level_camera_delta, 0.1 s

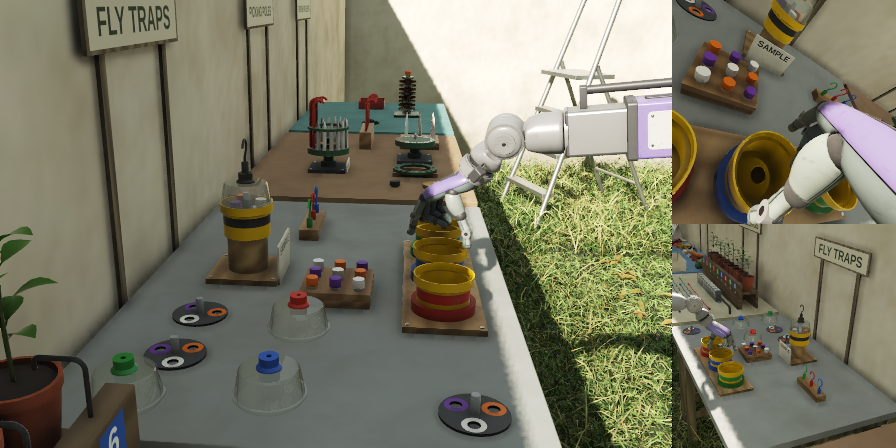R 195 423 1253, 0 100 0, -84 0 54, 69, tips 16 -11 122, 16 104 118, 5 42 96, -10 39 92, -22 44 91. Base. Camera 521, 0 30 95, 100 0 0

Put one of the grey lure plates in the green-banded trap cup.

R500500500500500500497t500501500i500499500m501496493r502493488l504489485 B500500500
